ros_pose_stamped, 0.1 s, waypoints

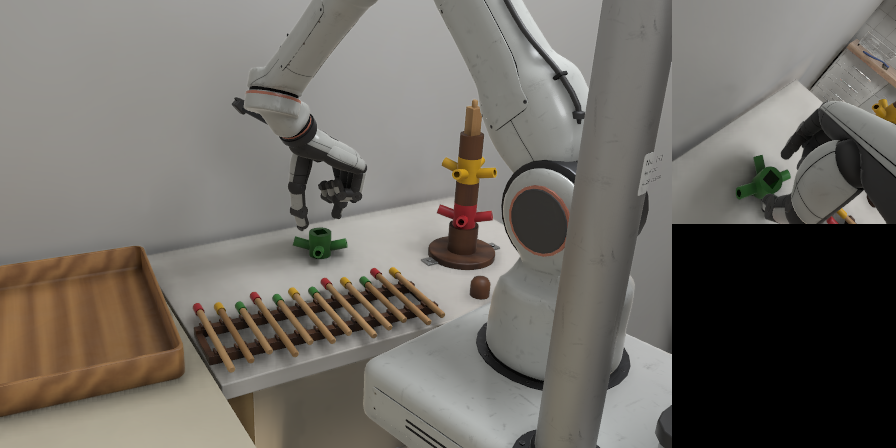R 654 -134 84, 7 1 -100, 3 -100 0, 37, tips 22 26 177, 21 107 178, 9 61 105, -14 57 94, -30 56 84. Base. Camera -327 658 617, 70 -59 -40, -64 -77 2
pose: {position: {x: 0.6536, y: -0.1344, z: 0.0835}, orientation: {x: -0.999, y: -0.015, z: -0.037, w: 0.002}}
gripper: {position: 0.0373}
thumb: {thumb_x: 0.0215, thumb_y: 0.0258, thumb_z: 0.1765}
index: {index_x: 0.0212, index_y: 0.1073, index_z: 0.1783}
middle: {middle_x: 0.0086, middle_y: 0.0614, middle_z: 0.1048}
ring: {ring_x: -0.0139, ring_y: 0.0574, ring_z: 0.0939}
little: {little_x: -0.0301, little_y: 0.0556, little_z: 0.0842}
base: {forward: 0.0000, left: 0.0000, turn_left: 0.000}

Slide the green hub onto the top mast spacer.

pose: {position: {x: 0.6547, y: -0.1356, z: 0.0759}, orientation: {x: -0.999, y: -0.015, z: -0.036, w: 0.002}}
gripper: {position: 0.0366}
thumb: {thumb_x: 0.0215, thumb_y: 0.0265, thumb_z: 0.1765}
index: {index_x: 0.0212, index_y: 0.1070, index_z: 0.1783}
middle: {middle_x: 0.0083, middle_y: 0.0614, middle_z: 0.1050}
ring: {ring_x: -0.0140, ring_y: 0.0575, ring_z: 0.0939}
little: {little_x: -0.0298, little_y: 0.0556, little_z: 0.0844}
base: {forward: -0.0006, left: 0.0001, turn_left: 0.000}
